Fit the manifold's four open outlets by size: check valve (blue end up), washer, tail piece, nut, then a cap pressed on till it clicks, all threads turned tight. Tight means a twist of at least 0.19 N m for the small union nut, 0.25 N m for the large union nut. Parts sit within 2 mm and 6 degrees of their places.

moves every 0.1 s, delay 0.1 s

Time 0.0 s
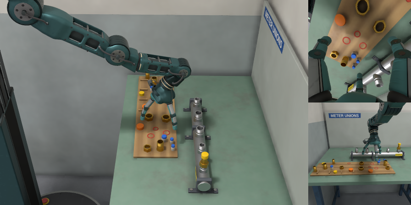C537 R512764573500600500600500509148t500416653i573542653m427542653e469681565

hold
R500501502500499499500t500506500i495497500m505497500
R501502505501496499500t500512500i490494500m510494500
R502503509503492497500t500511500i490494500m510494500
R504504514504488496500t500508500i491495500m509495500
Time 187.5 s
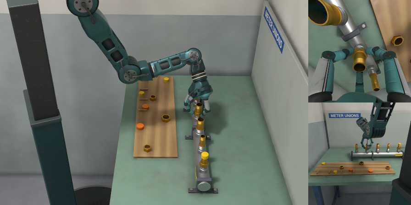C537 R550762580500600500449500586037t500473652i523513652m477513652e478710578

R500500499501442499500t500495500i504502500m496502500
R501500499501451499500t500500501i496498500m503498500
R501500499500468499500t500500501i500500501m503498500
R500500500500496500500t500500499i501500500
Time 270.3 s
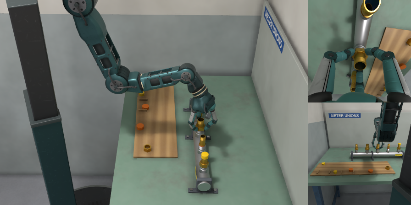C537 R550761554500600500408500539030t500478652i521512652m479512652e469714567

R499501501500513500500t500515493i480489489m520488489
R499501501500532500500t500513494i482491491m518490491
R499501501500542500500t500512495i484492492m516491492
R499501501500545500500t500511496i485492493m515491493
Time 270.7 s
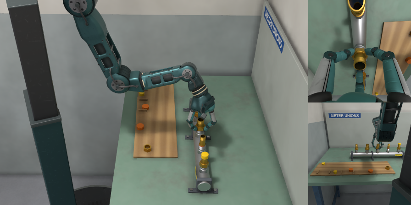C537 R550761554500600500420500560031t500477652i521512652m479512652e470714568

R500501501500546500500i486493494m514492494
R500501501500542501500t500508497i490495496m510494496
R500501501500526501500t500503499i496498499m504498499
R500501501500507501500t500499500i501500500m499500500
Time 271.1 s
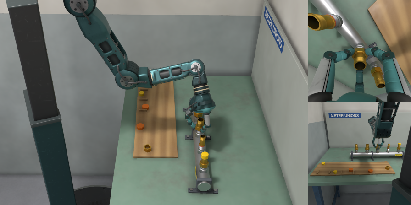C537 R550761554500600500468500595032t500476652i521512652m478512652e478711570

R500501501500490500500t500499500
R500501500500478500500t500498500i501501500m499501500
R500501500500466500500t500498500i502501500m498501500
R500500500500457500500t500495500i505503500m495503500
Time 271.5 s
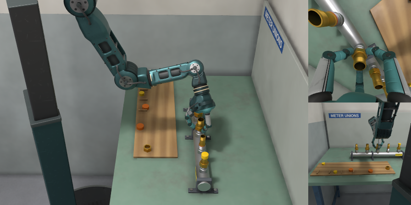C537 R550761554500600500452500588037t500474653i523513652m477513653e477711570

R500500500500455500500t500493500i506503500m495503500
R500499500500458500500t500500499i498499500m503498500
R500499500500469499500t500501500
R500499499500484499500t500501500
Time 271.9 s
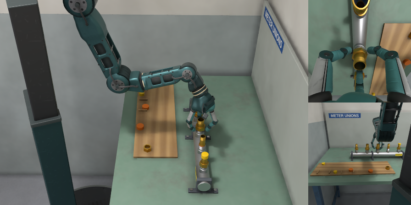C537 R550761555499600500410500544043t500469652i526515652m475515653e470714568

R499500500501514500500t500499500i496498500m505497500
R499500500501541501500i496498500m505497500
R501500500500556500500i496497500m501500499
R502500500499559500500t500504499i496498498m505497497
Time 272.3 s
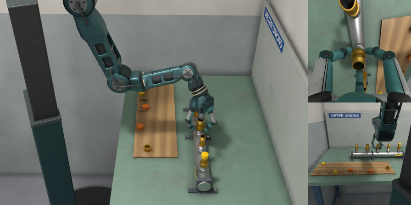C537 R549761555499600501427499568038t500469652i522513653m478513654e470714568

R502500499499559500500t500508498i491495496m510494495
R502499499499553500500t500509498i490494495m512493495
R501499498499519500500t500505499i494496497m507496497
R501499499499481501500t500499500i501501499m499500499
